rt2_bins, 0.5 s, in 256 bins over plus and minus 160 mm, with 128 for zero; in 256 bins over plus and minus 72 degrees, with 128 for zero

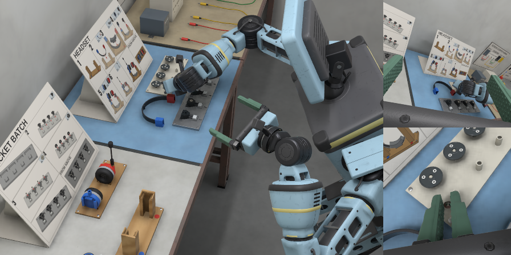R 613 -459 40, 36 -69 -64, -89 -47 1, 11. L 479 149 393, 67 -74 -7, -67 -64 36, 110. Base. Camera 684 1286 1350, -7 -75 -66, -100 7 3

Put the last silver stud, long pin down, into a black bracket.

0 110 183 139 170 150 153 255 128 128 128 128 128 128 0 128 128 128
